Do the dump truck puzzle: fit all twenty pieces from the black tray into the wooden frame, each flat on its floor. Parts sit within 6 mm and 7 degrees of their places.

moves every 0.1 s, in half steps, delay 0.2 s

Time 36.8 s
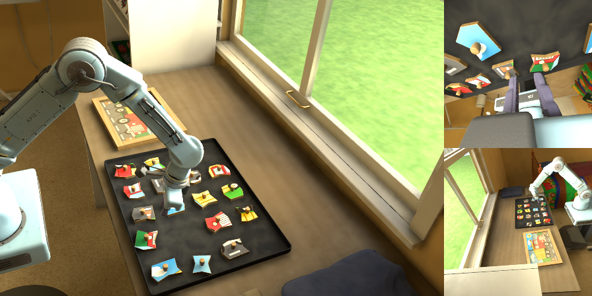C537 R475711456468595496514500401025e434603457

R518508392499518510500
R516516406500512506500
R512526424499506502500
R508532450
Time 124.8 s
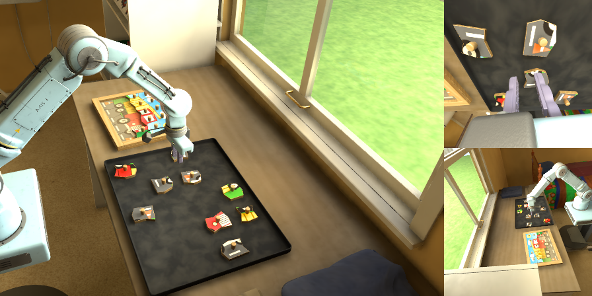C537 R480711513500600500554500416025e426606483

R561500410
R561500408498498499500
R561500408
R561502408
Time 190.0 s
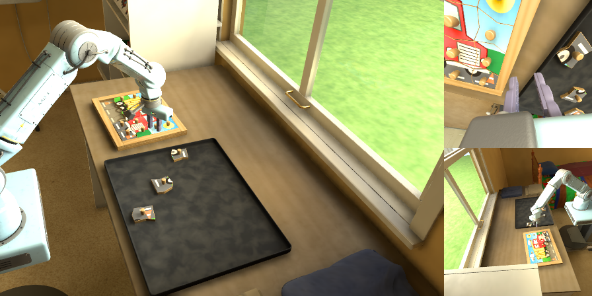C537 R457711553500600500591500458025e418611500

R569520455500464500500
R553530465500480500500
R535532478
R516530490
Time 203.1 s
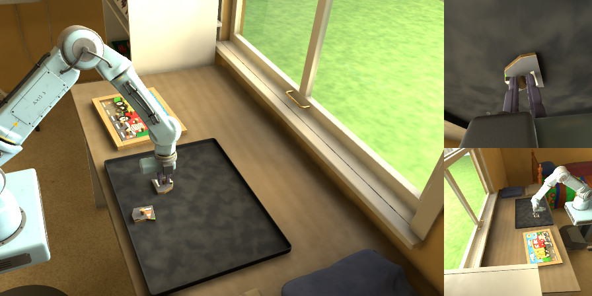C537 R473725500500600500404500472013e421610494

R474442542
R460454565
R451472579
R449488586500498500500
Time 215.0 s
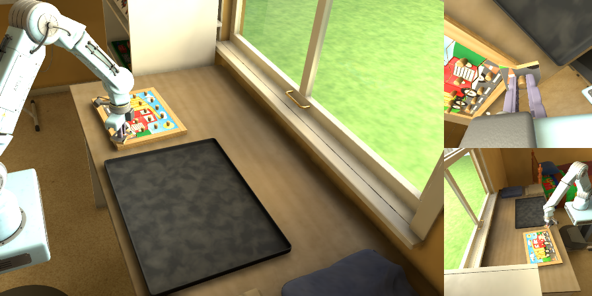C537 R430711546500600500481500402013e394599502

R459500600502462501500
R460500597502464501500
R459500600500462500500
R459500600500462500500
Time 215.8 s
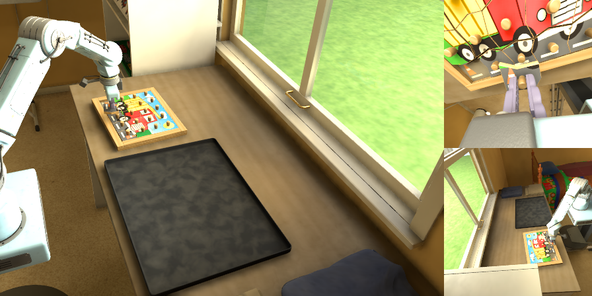C537 R412711590499600500538500407013e388617522

R467518584502480501500
R477526566502490501500
R485530541
R494526517
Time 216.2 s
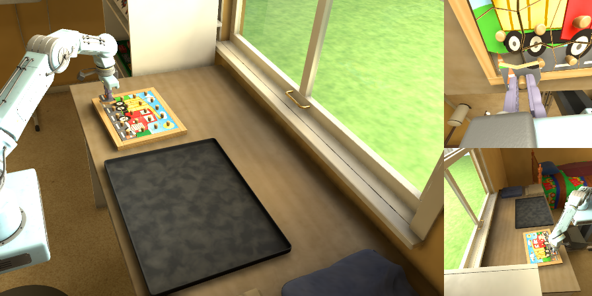C537 R404714609499600500555500417013e385635533

R501514503
R500508500
hold
hold
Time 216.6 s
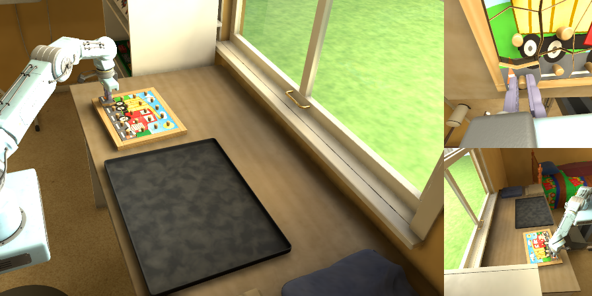C537 R403718613500600500556500417013e384644537

hold
R501500503
R504504506500502500500
R504508506
R503508503
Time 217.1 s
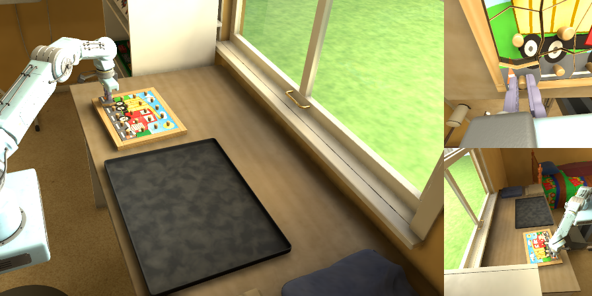C537 R403719613500600500556500417013e384644537

R500508500501500498500
R500510500
R500510500
R500510500
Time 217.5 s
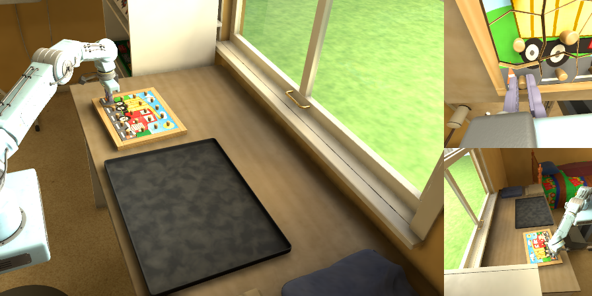C537 R403721614500600500555500417013e384647537

R498508499
R498506499
R500504500
hold
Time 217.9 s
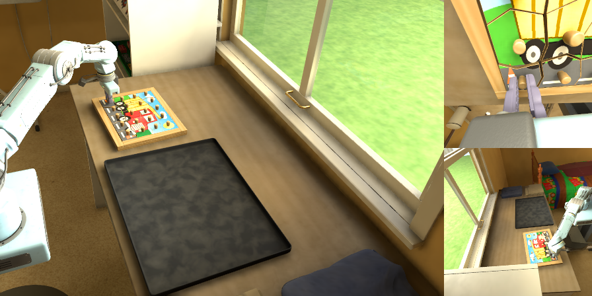C537 R403723614500600500555500417013e384647538

hold
R500502500500500500512
hold
R500500500
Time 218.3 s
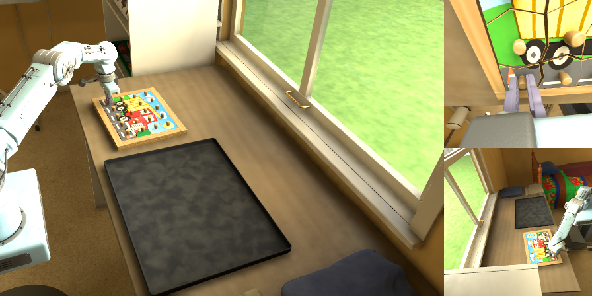C537 R403723614500600500555500417013e384648538

hold
R500496500
R499492502
R499480504
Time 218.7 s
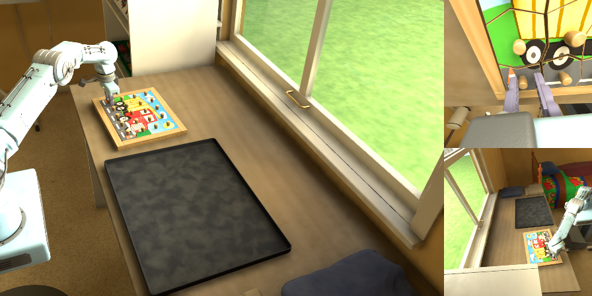C537 R403723614500600500555500417025e384648538

R499468502
R500446500499500502500
R499422497499502504500
R499404496496506505500
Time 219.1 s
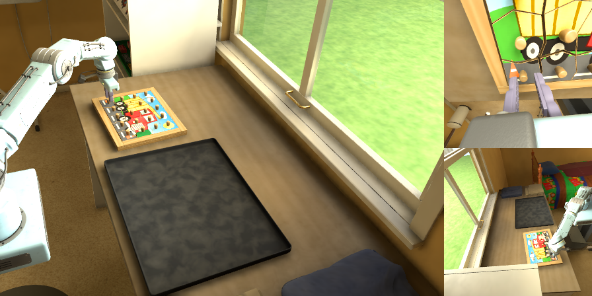C537 R403715614500600500555500417025e384645537

R501396490493510508500
R504394482492512512500
R504398474494512513500
R506402462494512513500
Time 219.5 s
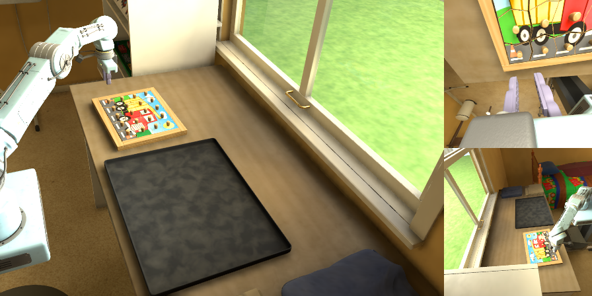C537 R403696613495600497551500414025e384641535

R509410446494512513500
R511428434494512513500
R513460428494510513500
R511482426494508511500
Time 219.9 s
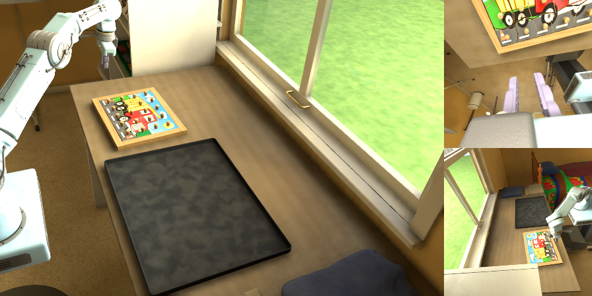C537 R405675603485599493542500409025e387630530

R515492414494510511500
R516494400494512513500
R517498396494512513500
R517500394496512513500
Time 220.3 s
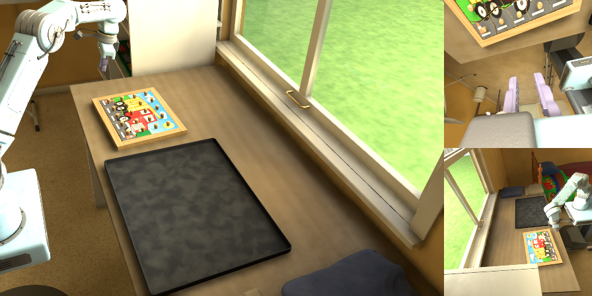C537 R408671585476597491535500406025e389611517

R517500394496512513500
R517500396496510513500
R516500406497508510500
R514500418496504505500
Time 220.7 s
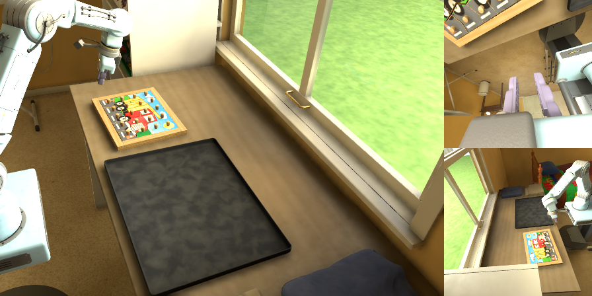C537 R411671562465593491526501403025e391596501

R511502440
R507500460
R503500478
hold
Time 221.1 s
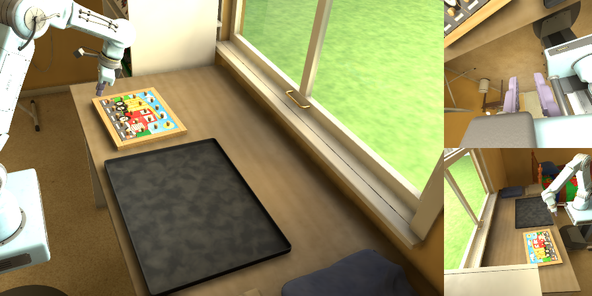C537 R414671545462592491523500403025e391589489

R502500501
hold
hold
hold
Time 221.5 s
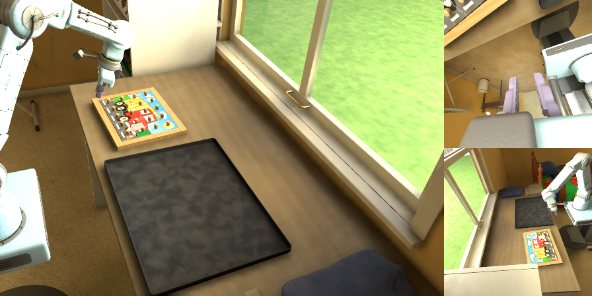C537 R414671544462592491523500403025e391588488

hold
hold
hold
hold
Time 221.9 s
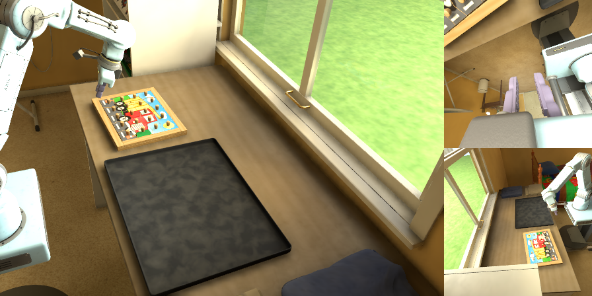C537 R414671544462592490523500403025e391588488

hold
hold
hold
hold
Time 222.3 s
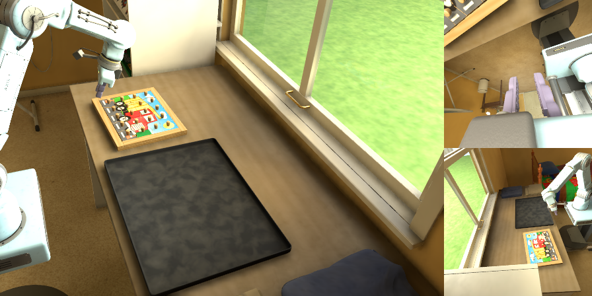C537 R414671544462592490523500403025e391588488

done
